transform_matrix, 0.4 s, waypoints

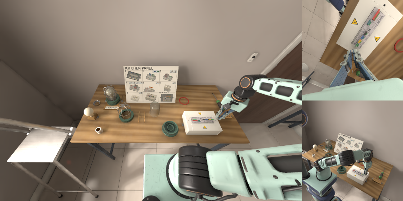R 330 -304 125, 0 -2 -100, 67 74 -2, 7. Base. Head 0 50. Camera -3 135 687, 64 0 -77, 0 -100 0
matrix: -0.744 0.668 -0.005 0.330 0.668 0.744 -0.016 -0.304 -0.007 -0.016 -1.000 0.125; gripper: 0.007
base: 0.000 0.000 0.000
head: -0.001 0.878

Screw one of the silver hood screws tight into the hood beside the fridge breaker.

matrix: -0.744 0.668 -0.004 0.331 0.668 0.744 -0.016 -0.304 -0.007 -0.015 -1.000 0.118; gripper: 0.000
